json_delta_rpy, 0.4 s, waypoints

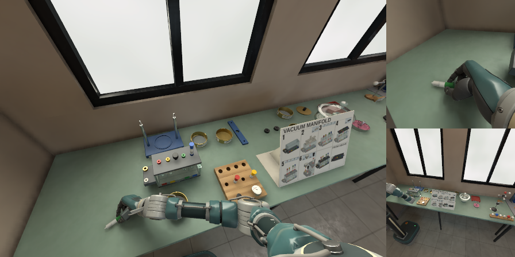R 343 249 17, -29 65 -70, 92 40 -1, 3, tips 15 33 124, 16 59 125, 7 44 70, -10 40 62, -21 40 56. Base. Head -12 46. Camera 131 -18 703, 68 -14 -72, -21 -98 0

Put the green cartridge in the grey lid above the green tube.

{"arm": {"position": {"x": 2.0, "y": -6.1, "z": 44.0}, "rotation": {"roll": -1.0, "pitch": -0.2, "yaw": 0.7}, "grip": 0.00, "thumb": {"thumb_x": 2.1, "thumb_y": 16.5, "thumb_z": -5.7}, "index": {"index_x": 3.0, "index_y": -17.2, "index_z": -6.1}, "middle": {"middle_x": 0.0, "middle_y": 0.0, "middle_z": -4.3}, "ring": {"ring_x": 0.0, "ring_y": 0.5, "ring_z": -4.2}, "little": {"little_x": 0.0, "little_y": 0.2, "little_z": -2.5}}, "base": {"forward": 0.1, "left": 0.0, "turn_left": 0.0}}
